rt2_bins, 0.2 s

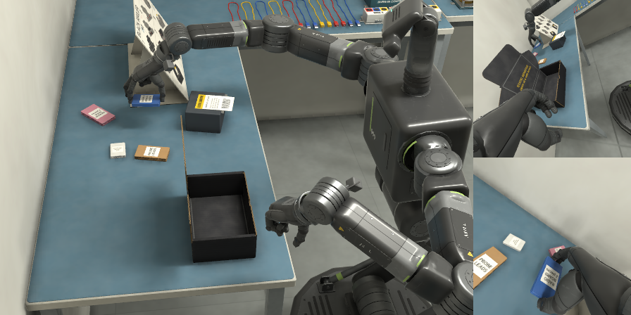R 677 -386 111, -3 -1 -100, 99 -13 -3, 79, tips 16 5 124, 24 99 125, 6 99 125, -10 41 57, -22 42 51. L 369 268 167, -1 0 -100, -50 87 1, 30, tips 15 -24 124, 24 -70 125, 6 -69 125, -10 -40 66, -22 -40 59. Base. Camera 615 1183 1175, -10 -76 -64, -99 12 1

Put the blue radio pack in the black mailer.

0 97 140 135 128 129 154 84 128 128 128 128 128 128 128 128 128 128 128 128 128 128 128 128 128 128 128 128 128 174 128 128 128 128 128 128 128 128 128 128 128 128 128 128 128 128 128 128
